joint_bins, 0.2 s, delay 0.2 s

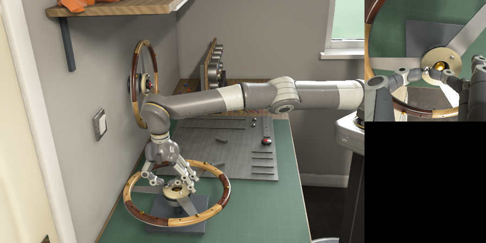R joints 14 75 -42 28 8 104 156, 763 -305 131, -2 1 -100, -75 66 3, 13, tips 0 -18 157, 30 103 173, 0 18 161, -30 95 176. Torso joints 811. Base. Camera 1310 634 879, -50 -75 -43, -81 58 -6

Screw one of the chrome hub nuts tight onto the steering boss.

130 127 139 126 116 126 55 33 128 128 128 128 134 123 128 128 128 128 136 123 128 128 128 128
